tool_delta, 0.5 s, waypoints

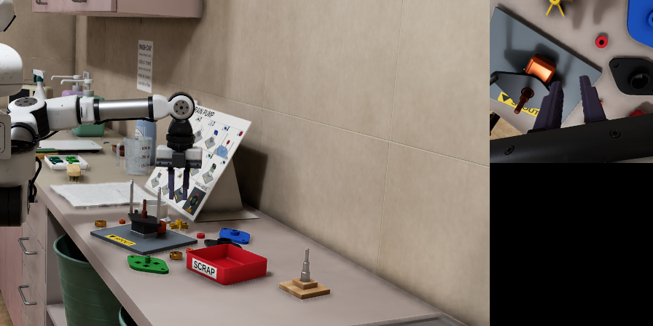R -143 406 1758, 1 100 1, 100 -1 3, 22. Base. Camera 1434, 1 18 98, 100 -6 0

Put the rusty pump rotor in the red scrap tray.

R479422486501500520500 B500500500
